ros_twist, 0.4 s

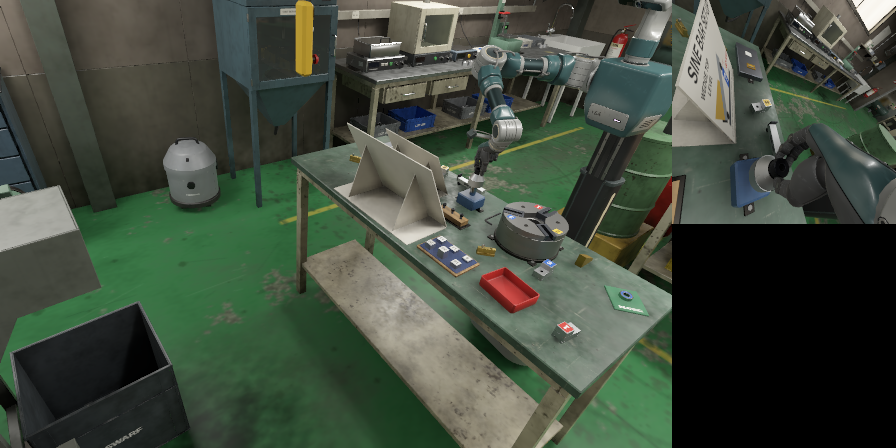R 454 -144 969, -2 1 -100, -54 -84 0, 18, tips 12 30 124, 24 64 126, 6 61 124, -10 43 56, -22 42 51. Base. Camera 1560 753 1618, -41 -71 -58, -89 46 6

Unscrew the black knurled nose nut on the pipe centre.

twist: {linear: {x: 0.001, y: -0.001, z: 0.000}, angular: {x: 0.02, y: -0.01, z: 2.18}}
gripper: {position: 0.003}
thumb: {thumb_x: 0.002, thumb_y: -0.003, thumb_z: 0.001}
index: {index_x: 0.000, index_y: 0.003, index_z: 0.002}
middle: {middle_x: 0.000, middle_y: 0.000, middle_z: 0.000}
ring: {ring_x: 0.000, ring_y: 0.000, ring_z: 0.000}
little: {little_x: 0.000, little_y: 0.000, little_z: 0.000}
cmd_vel: {linear: {x: 0.000, y: 0.000}, angular: {z: -0.002}}
